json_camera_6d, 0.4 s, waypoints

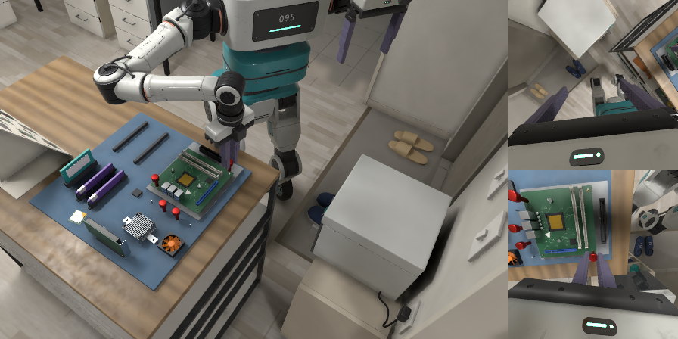R -69 -24 1057, -6 62 78, 71 -52 47, 18. L 293 -313 1007, -6 62 78, -92 26 -28, 128. Base. Camera 903, 6 -62 -78
{"right": {"position": [-0.069, -0.024, 1.057], "rotation": [-0.698, -0.586, 0.410, 0.713, -0.521, 0.469], "gripper": 0.018}, "left": {"position": [0.293, -0.313, 1.007], "rotation": [0.379, 0.739, -0.558, -0.924, 0.264, -0.278], "gripper": 0.128}, "base": [0.000, 0.000, 0.000]}

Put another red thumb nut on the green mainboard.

{"right": {"position": [-0.070, -0.023, 1.060], "rotation": [-0.699, -0.582, 0.415, 0.713, -0.522, 0.468], "gripper": 0.000}, "left": {"position": [0.293, -0.313, 1.007], "rotation": [0.379, 0.739, -0.558, -0.923, 0.264, -0.278], "gripper": 0.128}, "base": [0.000, 0.000, 0.000]}
